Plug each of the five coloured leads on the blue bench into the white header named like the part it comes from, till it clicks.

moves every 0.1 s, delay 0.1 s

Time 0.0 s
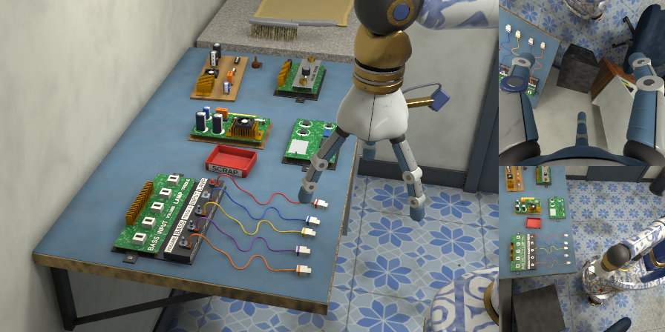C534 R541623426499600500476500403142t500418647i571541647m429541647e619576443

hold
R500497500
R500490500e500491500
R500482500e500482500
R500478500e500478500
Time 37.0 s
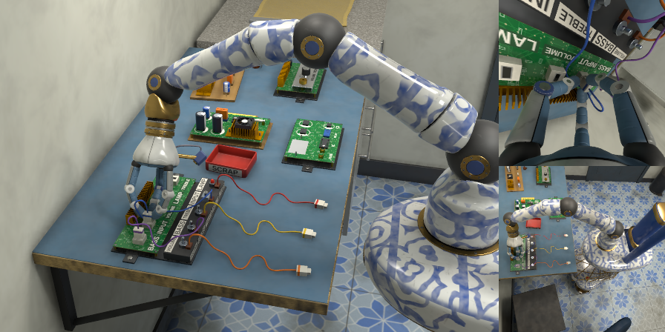C534 R454696504487585448482447417013t500489646i514508647m486508647e533611515

Rt500488500i503503499m496503499
R500499500i504504498m495504498
Rt500491500
Rt500495500m496504499
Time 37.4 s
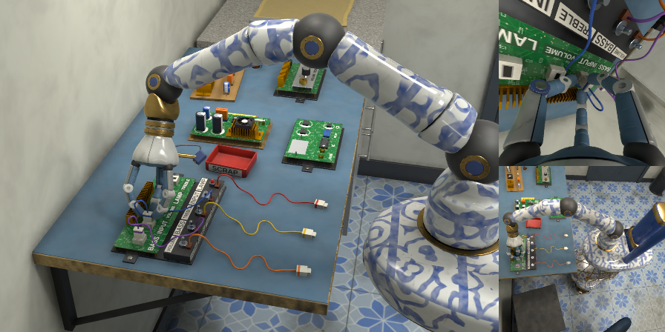C534 R454695504487585449482447417023t500481647i517510647m483509646e533611515

Rt500496500i501500500
Rt500498500m498502500
R500499501t500500501m500500501
R500498502t500500501
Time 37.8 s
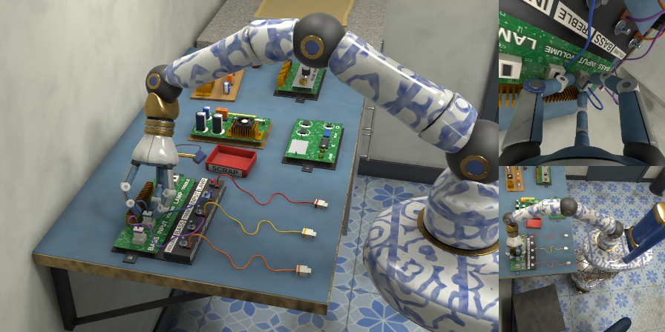C534 R454695504487585449482447417029t500479646i519511646m479513645e533611515

R500496502
R501494502m501499500
R501494502t500501500
R500495502t500499500i500500501
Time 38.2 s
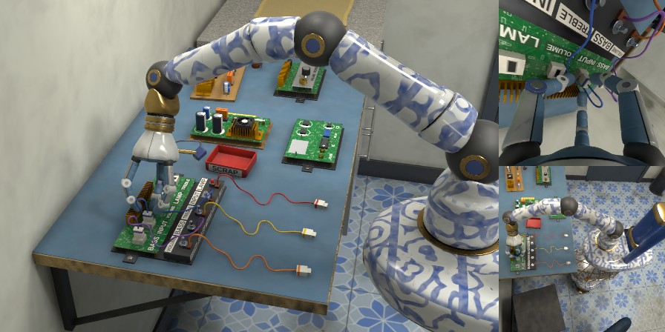C534 R454693505487585449482447417029t500479647i519511646m480512646e534610515

R500497501m501499501
hold
hold
hold
R501493502
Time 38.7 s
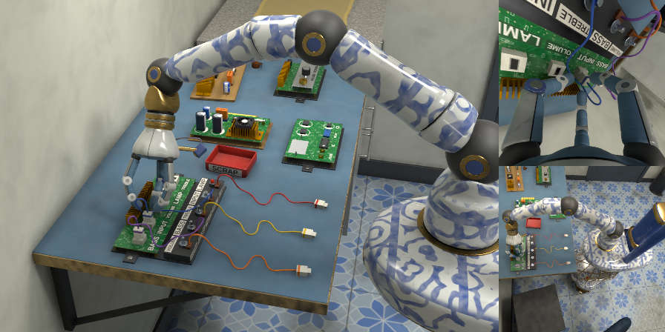C534 R454692505487585449482447417029t500478647i520511647m481511647e534610515

R502485504501501499500
R504476505503504496500
R506470504505506493500
R508470499507508490500
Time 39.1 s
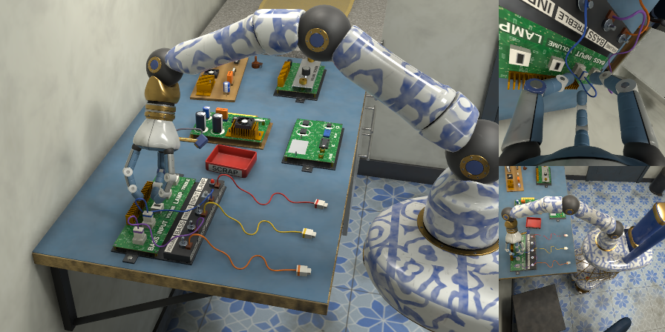C534 R455686507488586451478450417028t500478647i520511647m481511647e536607514

R511475495508509488500
R513483491508510488500
R516489489509510488500
R518494488509509487500
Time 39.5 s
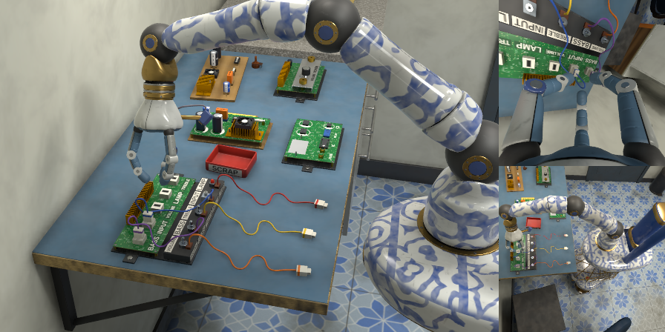C534 R459676506495592461462462416028t500478647i519511647m481511647e538599506

R520497487508509487500
R521499486508510488500e502491477
R522500485509510488500e502492477
R521501485509509487500
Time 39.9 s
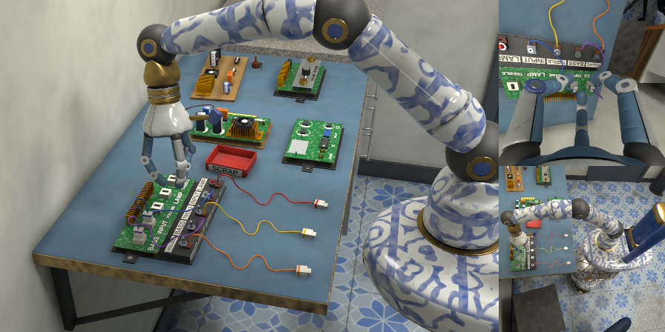C534 R468674501508596472444481420028t500478647i519511647m481511647e539594497

R521501486508510487500
R522501485508510488500
R522501485509509488500
R521501486508509488500
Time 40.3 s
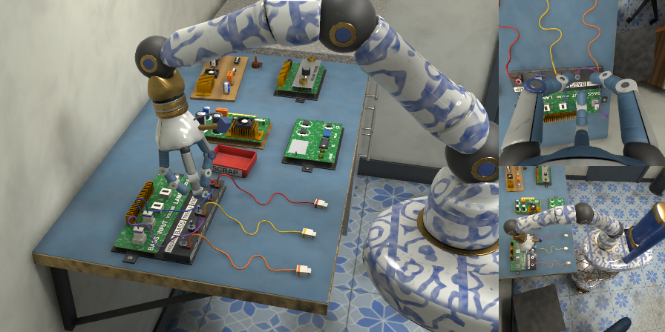C534 R479674494524596483429506430028t500478647i519511647m481511647e540592489

R521502487508510487500
R521502486508510487500
R522502485509510488500
R521504487509510488500
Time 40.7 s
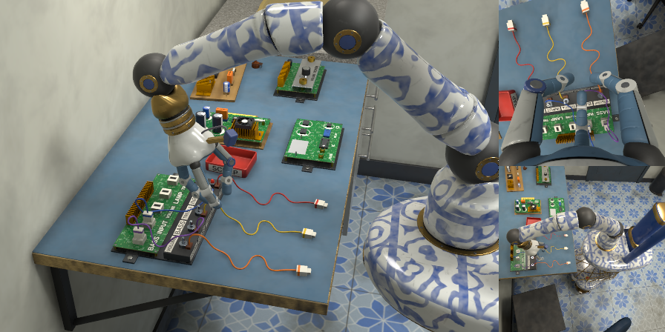C534 R489675488540591490422528444028t500478647i519511647m481511647e540592483

R520505487508510488500
R519508488508510487500
R518510489508510487500
R516512490508509488500
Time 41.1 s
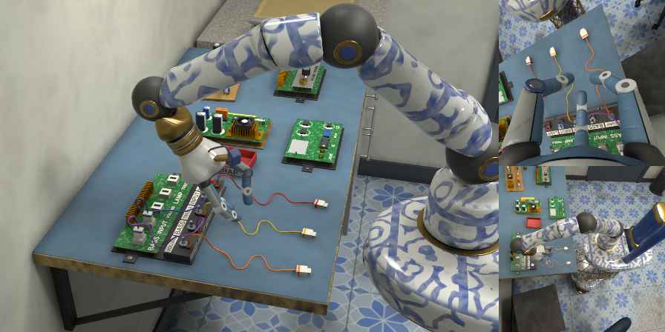C534 R498677482555583495422549461028t500478647i519511647m481511647e539594478

R516514490508510488500
R516517490508510488500
R515519492508510488500
R514520493508510488500
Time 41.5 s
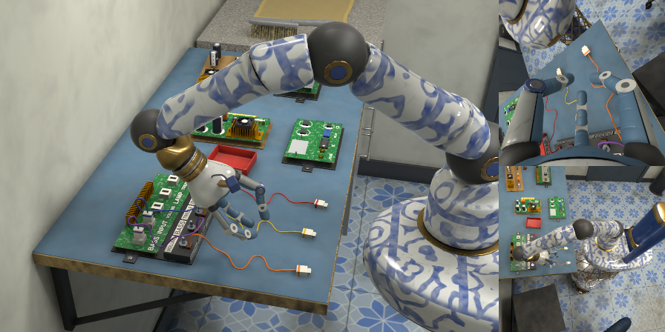C534 R506684477568573495428566480028t500478647i519511647m481511647e534600474

R513521493508510488500
R512520493508509489500
R510517495507508491500
R508513496504506494500e494514494
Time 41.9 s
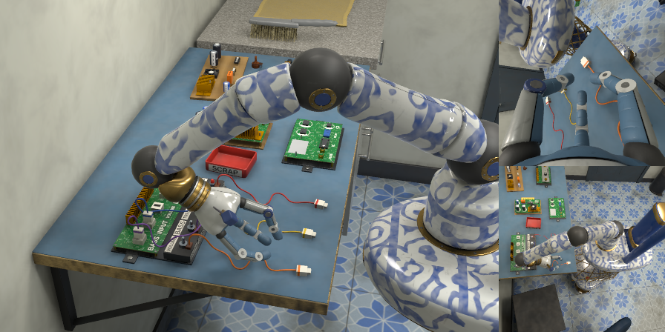C534 R512692474580560492440580499028t500478647i519511647m481511647e529610472

R505509498503504496500e496510495
hold
R501500500
hold
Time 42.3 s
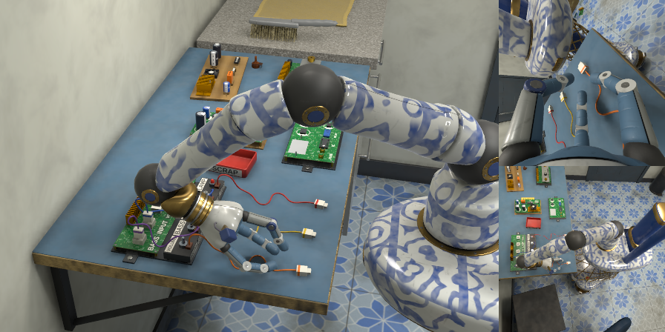C534 R514696473583555490446584507028t500478647i519511647m481511647e527614470

R500500500
R500500500
R505501499
R511502498
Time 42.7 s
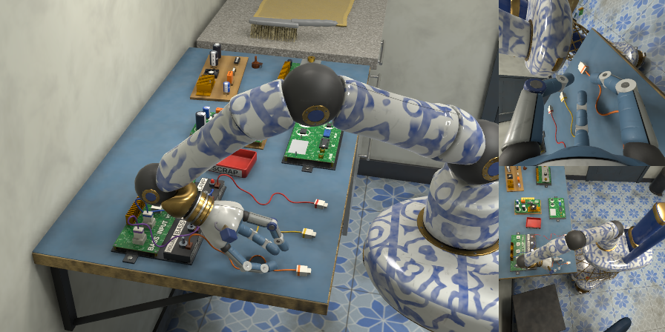C534 R515696473583555490446584507028t500478647i519511647m481511647e527614470

R518504497500500499500
R522506496
R520507496
R516508497
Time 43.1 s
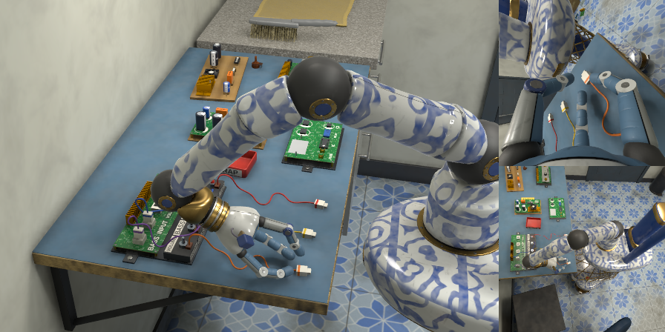C534 R523699471584554490446584507028t500478647i519511647m481511647e529611469

R509509498
R503508499
R500505500
hold
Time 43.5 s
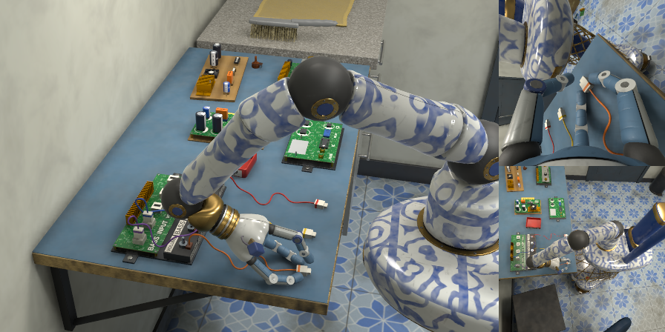C534 R526702471584554490446584507027t500478647i519509646m481509647e530610468

Rm500503500
Ri500504501m500504500
Rt500503500i497502500m503501500
R500501500500501500500t500505500i495501500m505500500
R499501500i495500500
R499500501500501500500t500505500m505500500
Rt500505500i495500500m505499500
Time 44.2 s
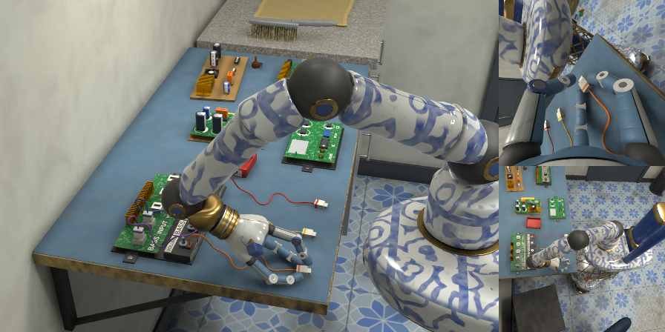C534 R526702470583554489446584507020t500482647i517507646m484507646e529610468

Rt500505500i500502500m500502500
Rt500505500
Rt500505500
R500499500t500505500
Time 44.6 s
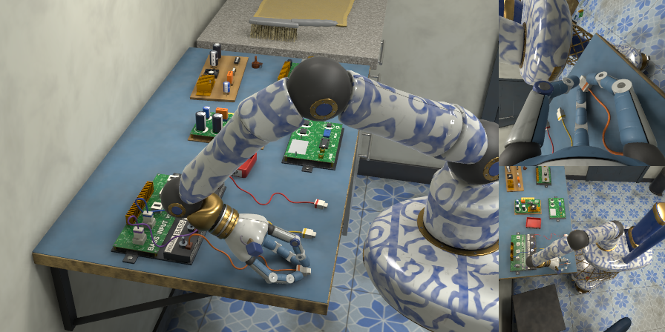C534 R526702471583554489446584508016t500488647i516507647m484508647e529610468

Rt500505500
Rt500505500
Rt500501499i497499499m503499499
Rt500501498i495499498m505498498
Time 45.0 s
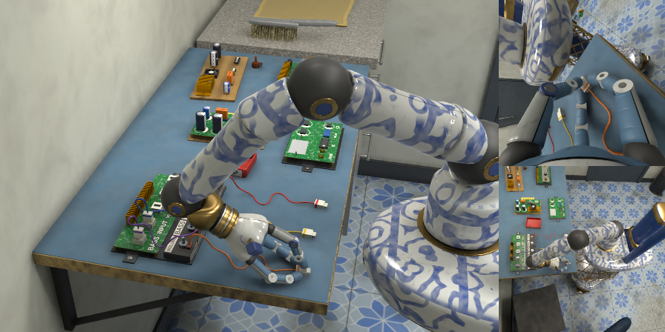C534 R526702471583554489446584508013t500494647i517508646m484509647e529610468

Rt500502498i494498498m506497498
Rt500502499
Rt500498500i495499499m504499499
Rt500493501i496499500m504500500
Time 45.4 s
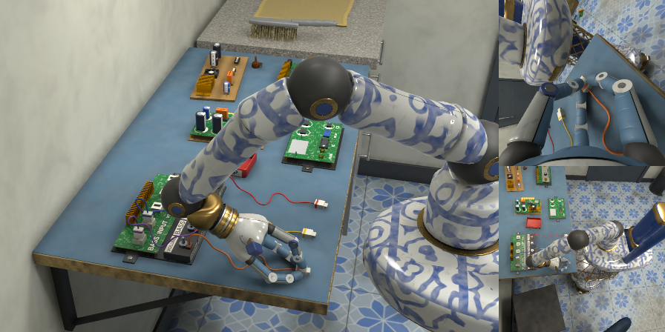C534 R526702471583554489446584508010t500495645i516508646m485507646e529610468

Rt500491502m503500501
Ri496499500m504500500
Ri495499500m505499499
Ri495499499m506499498
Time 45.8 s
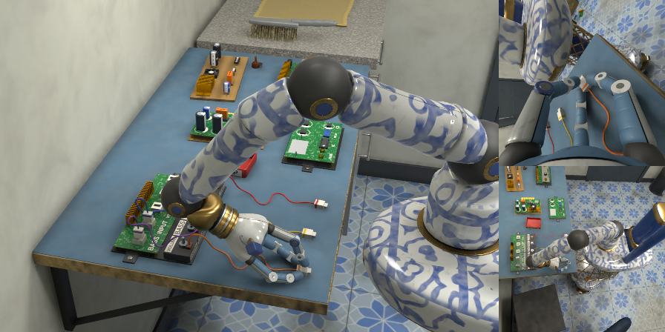C534 R526702471583554489446584508014t500489646i515507647m484507648e529610468

Ri494499498m506499498
Rt500501500i494499498
R500499500m506499498
R500496500i493499498m507499498
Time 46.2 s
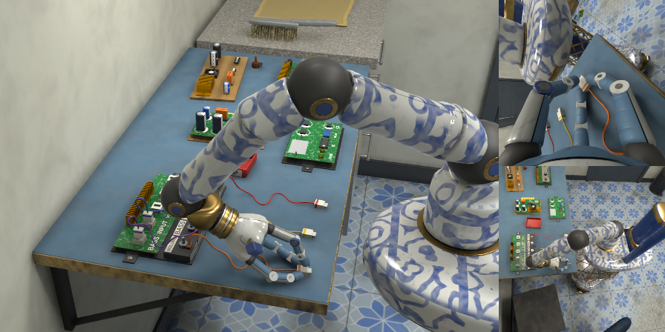C534 R526702471583554489446584508015t500487647i515507648m485507648e529610468

R500494500i492499497m508498497
R500492500m509498497
R500491500i491498497m510498497
R500491500i490498496m510498496
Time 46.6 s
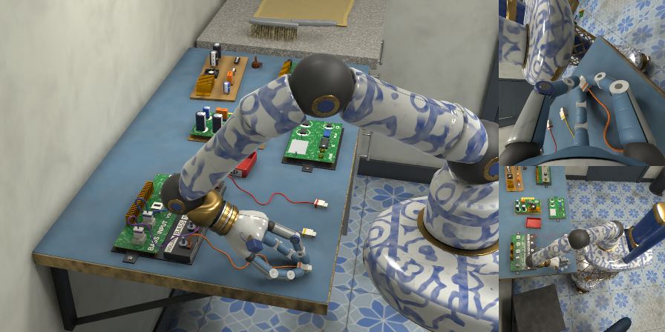C534 R526700471583554489446584508014t500488647i515507648m485507648e530609468

R500493500m511498496
R500494500i489498495m511498495
Ri488498495m512498495
R500498500
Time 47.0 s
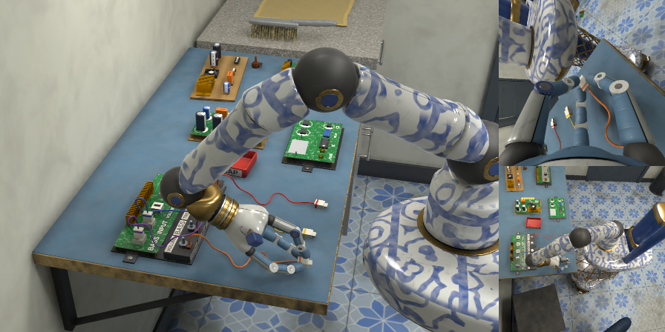C534 R526697471583554489446584508014t500488647i515507648m485507648e531607469

Ri487498495m513498495
Ri486498494m514498494
hold
Ri485498494m515498493
R500497500
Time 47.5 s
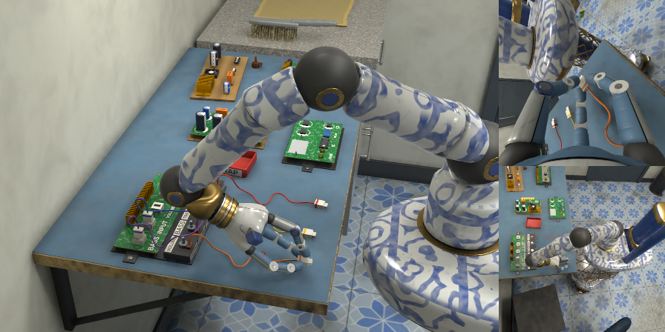C534 R525696471583554489446584508013t500488647i515507648m486507648e531606469

R499491501499499501500i484498493m516498493
R497485503498498503500i483498493m516498493
R492481506496495506500i483498492m517498492
R486479509494492509500i482498492
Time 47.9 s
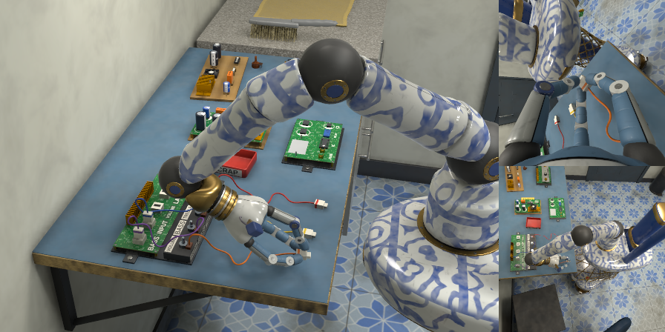C534 R525693471582556489444583506013t500488647i515507648m486506648e533604469

R483478511492491511500i481498492m518498492
R482479512492490512500
R481481513492490512500i480498491m519498491
R481483513492490512500
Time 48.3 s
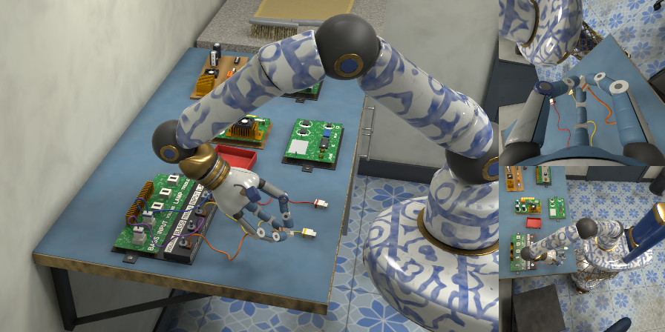C534 R517683476573568493432572489013t500488647i514507648m486506648e538596473

R479485515492490512500i479498490m520498490
R479488514491490512500
R478491515491490512500i478498490m521498490
R477493516492490512500i478497489e503496507
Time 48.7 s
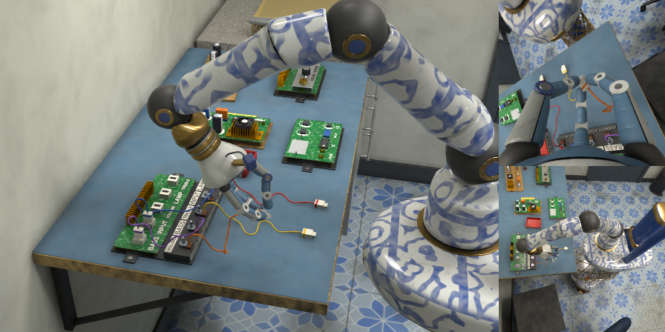C534 R508677482561579493423556469013t500488647i514507648m486506647e542591477

R476495516492490512500i477497489
R476497516492490513500m522498489
R476497518492490513500i476497488
R476497517492490513500m523498489
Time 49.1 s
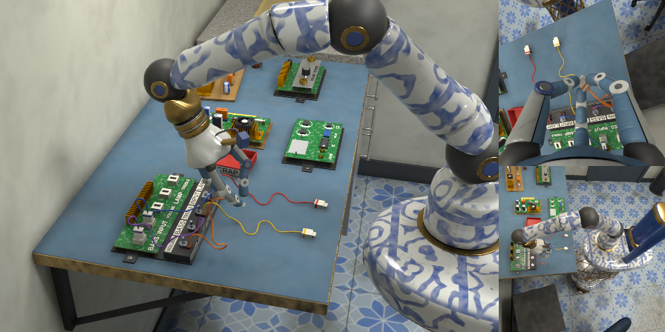C534 R496675490544589491421534449013t500488647i514507648m486506647e542590482

R475498517492490513500i475497487m523498488
R476498517492490512500m524498488
R476498517491490512500i474497487
R475498517491490513500
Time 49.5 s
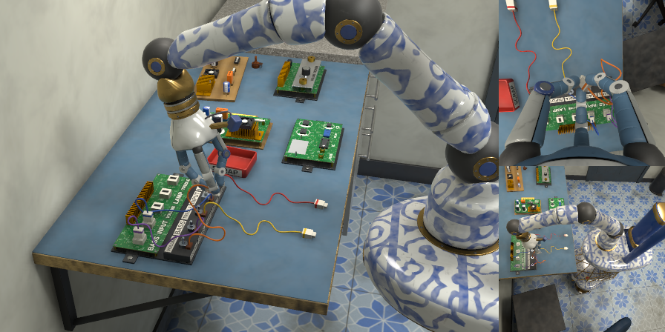C534 R484674498529595485426512434013t500488647i514507647m486507647e542590489

R476498517492490513500i474497486m525497487
R476498518492490513500i473497486
R475498518491490513500m526497487
R475499518491491513500i472497485m526497486
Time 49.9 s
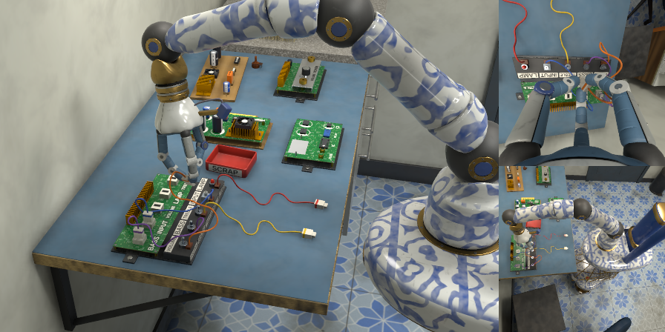C534 R473673505513596476438489423013t500488647i514507647m486507647e540593497

R477501516492491513500i472496485m527497486
R480504515492490513500
R482509513491490513500i471496484m528497485
R485514511491490513500
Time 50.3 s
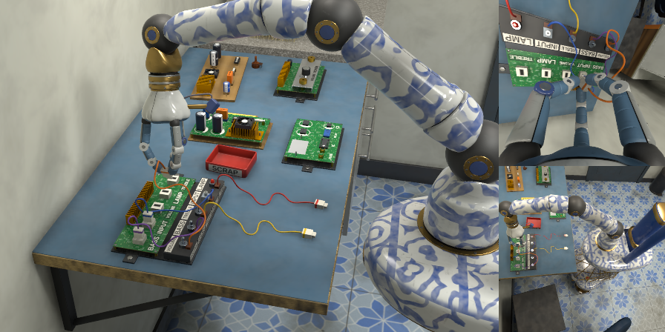C534 R463674512500593464454468417013t500488647i514507647m486507647e538599506

R488520509492490513500i470496484
R492524507492491512500i470496483m529497484
R495526505492492511500i469496483
R496525503494494509500m530497484
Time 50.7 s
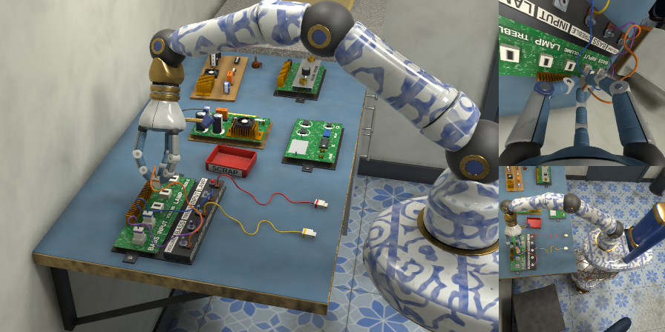C534 R458683515489587452474451417013t500488647i514507647m486507647e537606515

R498521501497496505500i469496482m530497483
R500515500i468495482
Rm531497483
Ri468495481m531496482
